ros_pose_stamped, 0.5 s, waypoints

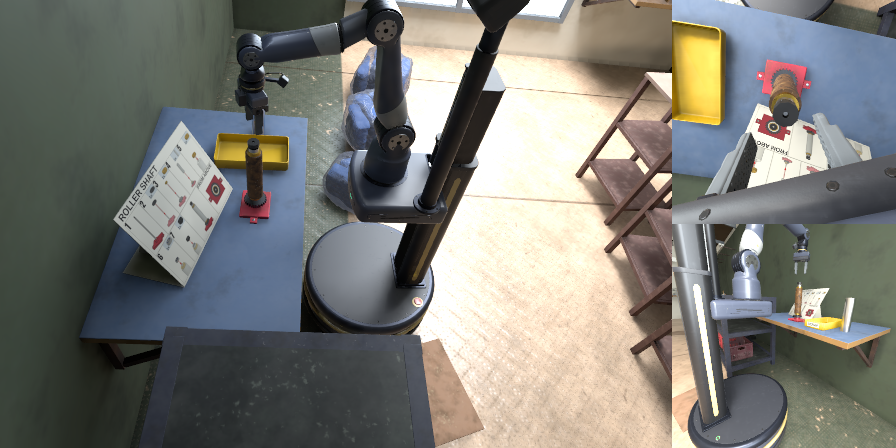R 491 41 1077, -1 1 -100, -42 91 1, 60. Base. Camera 420 1118 1938, -13 -63 -77, -99 7 11
pose: {position: {x: 0.4914, y: 0.0412, z: 1.0772}, orientation: {x: 0.213, y: -0.977, z: -0.004, w: 0.006}}
gripper: {position: 0.0602}
base: {forward: 0.0000, left: 0.0000, turn_left: 0.000}

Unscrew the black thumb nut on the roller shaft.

pose: {position: {x: 0.4887, y: 0.0411, z: 1.0783}, orientation: {x: 0.213, y: -0.977, z: -0.004, w: 0.005}}
base: {forward: 0.0181, left: -0.0010, turn_left: 0.000}
